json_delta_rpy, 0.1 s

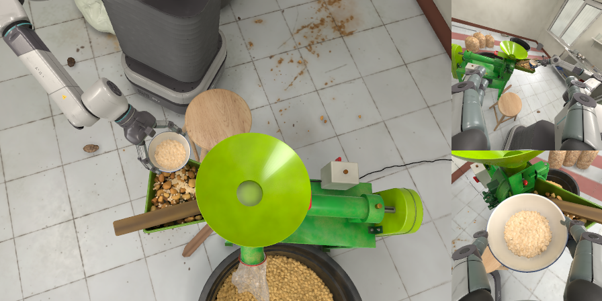R 406 -632 880, 69 -6 -73, -11 -99 -3, 108, tips 0 -63 146, 12 62 147, -12 63 147. L 486 30 1236, 13 -94 -30, -89 -24 38, 126, tips 0 75 145, 12 -74 147, -12 -74 147. Camera 646 -827 1817, -10 28 -96, 89 45 4

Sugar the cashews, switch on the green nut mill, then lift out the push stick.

{"right": {"position": {"x": 1.4, "y": 0.6, "z": -1.1}, "rotation": {"roll": 3.1, "pitch": 1.9, "yaw": -2.1}, "grip": 0.74}}
